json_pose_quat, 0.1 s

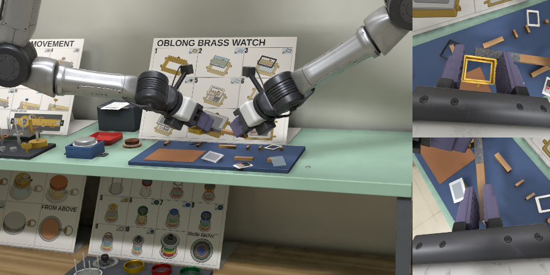R 239 -99 936, 38 72 -58, 89 -46 1, 11. L 280 16 936, 70 -41 -59, -50 -86 0, 45. Base. Camera -1285 -562 1331, 91 33 -25, 33 -94 -5
{"right": {"position": [0.239, -0.099, 0.936], "rotation": [0.234, -0.758, -0.463, -0.396], "gripper": 0.011}, "left": {"position": [0.280, 0.016, 0.936], "rotation": [0.118, 0.860, -0.234, 0.438], "gripper": 0.045}, "base": [0.000, 0.000, 0.000]}

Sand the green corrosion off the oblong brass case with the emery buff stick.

{"right": {"position": [0.263, -0.056, 0.937], "rotation": [0.236, -0.756, -0.465, -0.396], "gripper": 0.000}, "left": {"position": [0.282, 0.018, 0.937], "rotation": [0.117, 0.860, -0.234, 0.439], "gripper": 0.035}}
